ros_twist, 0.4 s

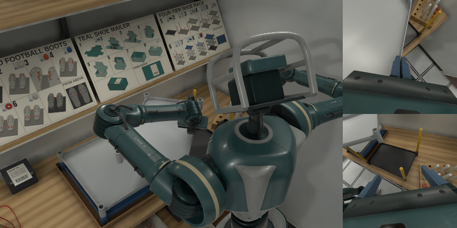R 349 -450 327, 61 42 -67, 57 -82 1, 110. L 362 -122 310, 33 -44 -84, -81 -59 -1, 3. Base. Camera -310 601 1127, 60 -53 -60, -67 -74 -1

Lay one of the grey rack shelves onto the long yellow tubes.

right_twist: {linear: {x: 0.000, y: 0.000, z: 0.000}, angular: {x: 0.00, y: 0.00, z: 0.00}}
right_gripper: {position: 0.110}
left_twist: {linear: {x: 0.035, y: -0.114, z: 0.000}, angular: {x: 0.00, y: 0.00, z: -0.70}}
left_gripper: {position: 0.000}
cmd_vel: {linear: {x: 0.000, y: 0.000}, angular: {z: 0.000}}
